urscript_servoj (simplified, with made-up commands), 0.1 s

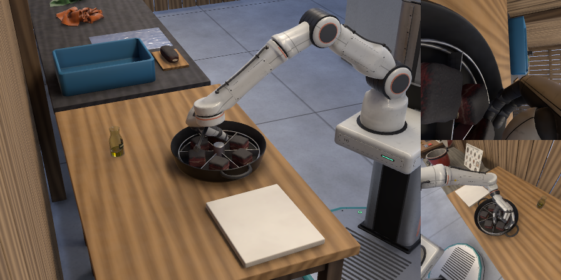R joints 22 47 78 -82 100 40, 500 -381 49, -69 -2 -72, 4 -100 0, 58, tips 22 27 177, 34 107 178, 9 107 178, -14 58 88, -31 57 81. Torso joints 495. Camera 1654 835 1042, -58 -63 -52, -72 69 -2
servoj([0.3862, 0.8130, 1.3698, -1.4282, 1.7377, 0.6988])
rq_move(147)
set_thumb([0.022, 0.027, 0.177])
set_index([0.034, 0.107, 0.178])
set_middle([0.009, 0.107, 0.178])
set_ring([-0.014, 0.058, 0.088])
set_little([-0.031, 0.057, 0.081])
set_torso([0.495])

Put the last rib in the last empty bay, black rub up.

rq_move(138)
set_thumb([0.021, 0.025, 0.176])
set_index([0.034, 0.108, 0.178])
set_ring([-0.014, 0.059, 0.090])
set_little([-0.030, 0.057, 0.082])
